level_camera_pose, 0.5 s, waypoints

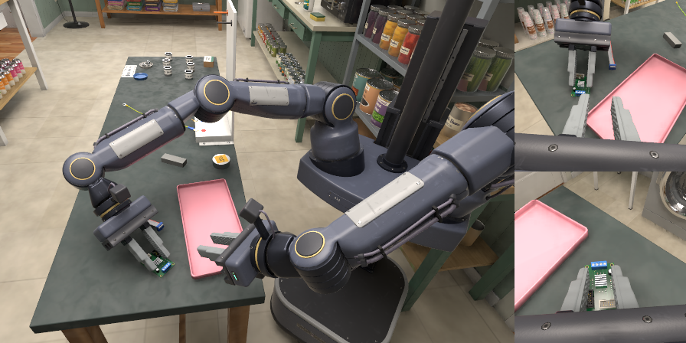R -166 562 391, 64 64 -42, -54 0 -84, 26. L -52 476 366, -73 50 47, 54 2 84, 26. Camera 584, 4 63 77, 100 -7 0
R458640348564564458446500416026 L487619342427550547554502584026

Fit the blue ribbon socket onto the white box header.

R456633351564566460447500415031 L481623342428552546554502584026
